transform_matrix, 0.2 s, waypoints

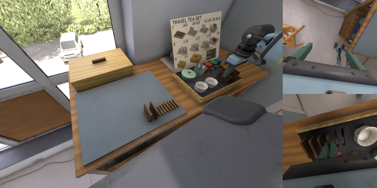R 346 -675 62, -1 0 -100, 6 100 0, 5. L 445 380 293, 0 0 -100, 0 -100 0, 110. Base. Head -30 51. Camera 195 -38 441, 55 -32 -78, -50 -87 0
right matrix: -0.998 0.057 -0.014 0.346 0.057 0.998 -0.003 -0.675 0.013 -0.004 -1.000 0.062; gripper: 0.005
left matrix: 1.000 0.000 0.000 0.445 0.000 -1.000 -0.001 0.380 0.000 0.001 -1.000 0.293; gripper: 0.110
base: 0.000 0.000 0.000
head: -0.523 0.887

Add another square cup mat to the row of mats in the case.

right gripper: 0.015
left matrix: 1.000 -0.001 0.000 0.445 -0.001 -1.000 -0.001 0.380 0.000 0.001 -1.000 0.293
